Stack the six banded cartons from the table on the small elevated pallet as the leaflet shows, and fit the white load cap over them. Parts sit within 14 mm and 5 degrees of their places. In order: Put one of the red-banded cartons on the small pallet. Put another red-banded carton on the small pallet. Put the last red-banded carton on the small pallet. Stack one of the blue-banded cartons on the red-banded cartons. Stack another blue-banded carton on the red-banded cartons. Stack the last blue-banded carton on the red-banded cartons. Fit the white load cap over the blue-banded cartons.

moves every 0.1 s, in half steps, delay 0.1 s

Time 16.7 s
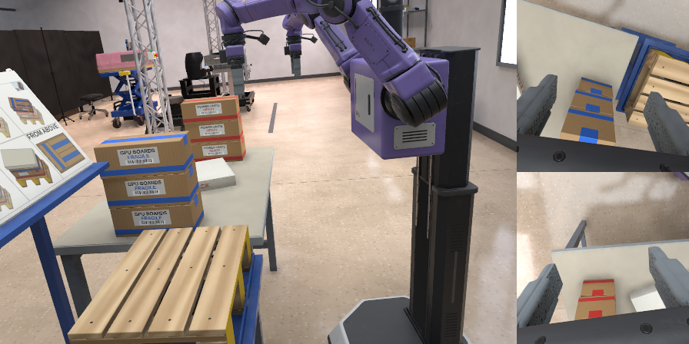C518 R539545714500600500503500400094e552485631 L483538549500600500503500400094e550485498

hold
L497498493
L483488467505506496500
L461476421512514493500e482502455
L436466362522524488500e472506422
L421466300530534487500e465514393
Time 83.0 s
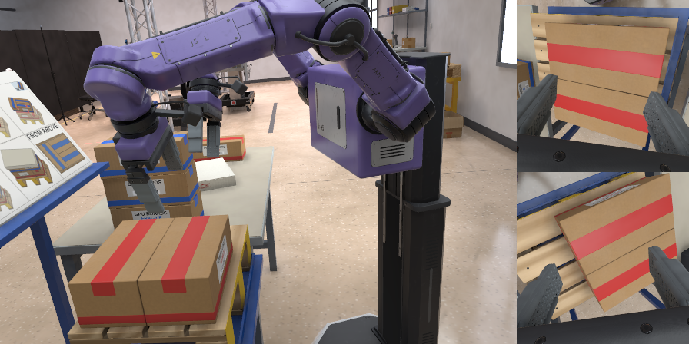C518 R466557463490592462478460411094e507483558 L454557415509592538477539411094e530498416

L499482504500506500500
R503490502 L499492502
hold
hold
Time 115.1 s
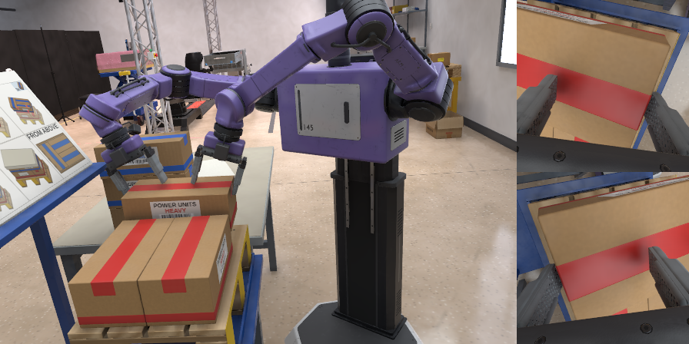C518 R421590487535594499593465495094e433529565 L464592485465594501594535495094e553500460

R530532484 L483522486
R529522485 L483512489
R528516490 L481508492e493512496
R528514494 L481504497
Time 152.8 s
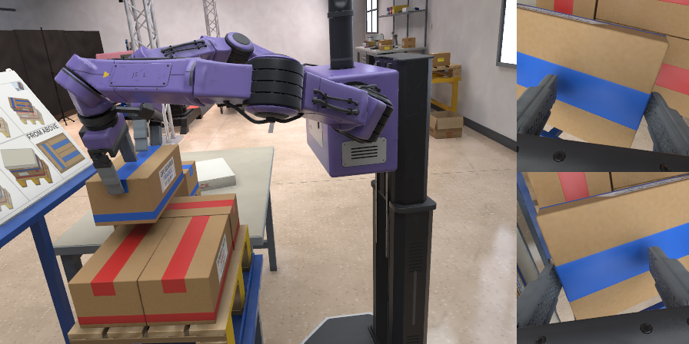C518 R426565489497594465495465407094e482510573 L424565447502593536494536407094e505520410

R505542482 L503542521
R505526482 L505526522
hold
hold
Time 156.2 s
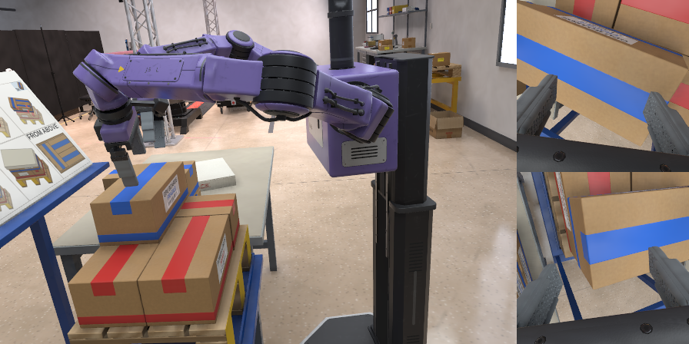C518 R427561504503592461508461408094e482509589 L431561457497592539507539408094e512518406

R495500590501462498500 L557500595501464498500
R497500589501462498500 L558500598501464498500e521478497
R496500586501464498500 L558498598503464499500e515476503
R497500584500464500500 L558500601502464501500e511470509
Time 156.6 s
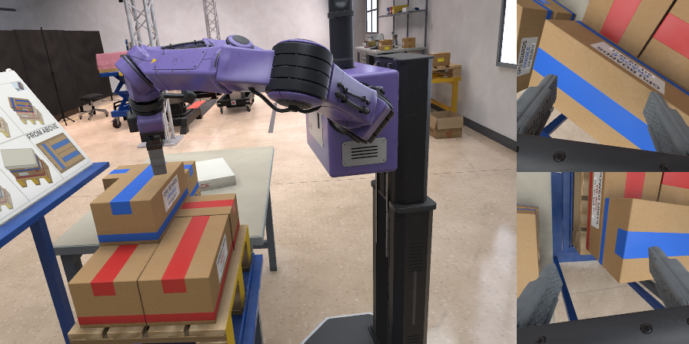C518 R427560518511592462526461412094e482512598 L440561472489592537525539411094e516514405

R498500583500464500500 L557498602502464501500e505464518
R498500583500462500500 L556500604500464500500
R499500581500464500500 L556498604501464498500
R499500578501464498500 L555500606501464498500
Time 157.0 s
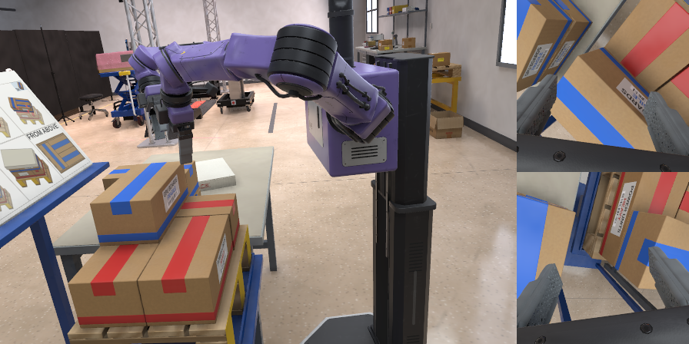C518 R426560532518592465544461419094e482514604 L449561488482592534543539418094e516507409

R500500577501464498500e500518522 L555500606500464500500e494436563
R501500575501464498500 L555500608500464500500e494432575
R500500572500464500500 L552500606502466501500e494432585
R500500565500468500500 L548500599502468501500e498434587
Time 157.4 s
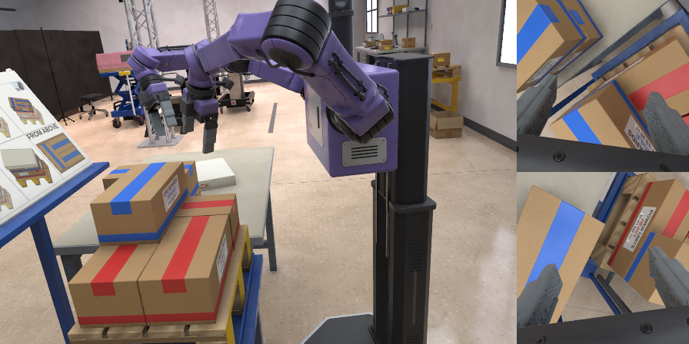C518 R426560544525592469558461429094e482517607 L458561505475592530558539428094e515496420

R501500556502472501500 L539500586502472501500e501444582
R502500540502478501500 L531500566501480498500
R501500527502484501500 L521500545501486498500
L512500525
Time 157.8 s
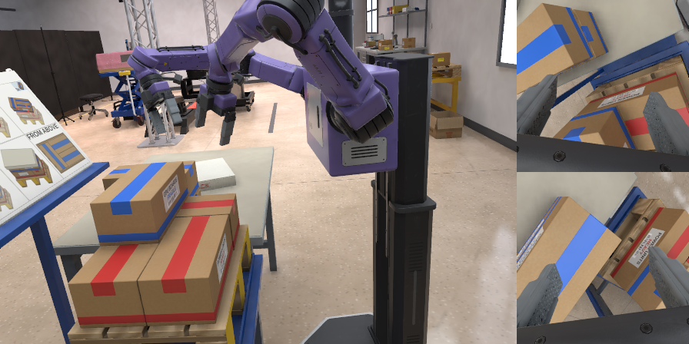C518 R427561553529592474569461439094e483518609 L464561519471592526568539438094e515489432

L505500511
hold
hold
hold
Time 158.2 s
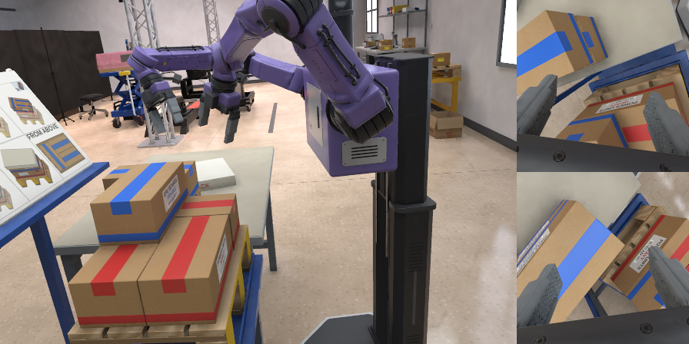C518 R426561554529592475570461441094e483518609 L465561521471592526570539440094e515488433

B494500493
B484500481
R505498503 B472501467
B461502454
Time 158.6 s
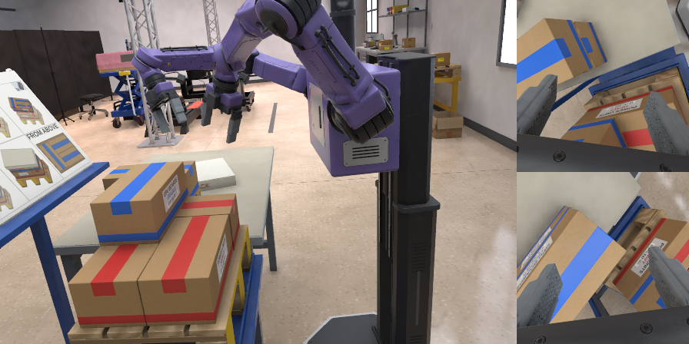C518 R433561560529592474567461437094e493518613 L470561525473592527567539436094e517488436

R510494507 L511496505 B451503443
R507496504 B443503435
L504498501 B437504429
R504498498 B434505424
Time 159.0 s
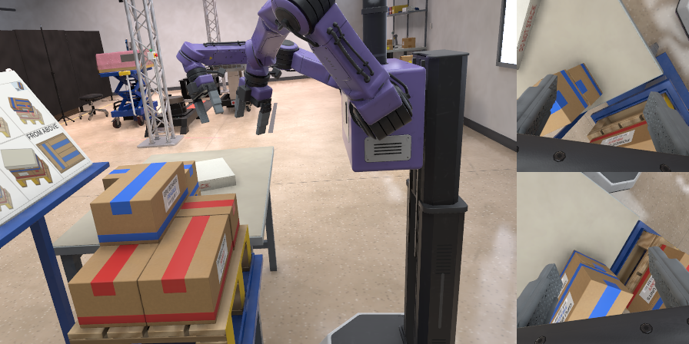C518 R466561584523592469555461426094e534518625 L496561543478592532554539425094e525488446

R504498498500502500500 L503498499 B433505422
R503498499 B433505425
B436504429
L498500496 B442504434
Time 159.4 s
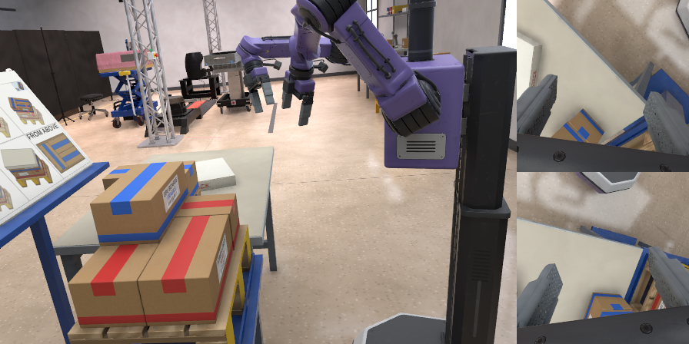C518 R511561604515592464536461415094e586518628 L531561557485592536536539415094e537488456

B450503442
B459502453
B469501466
R494502498 B481501479
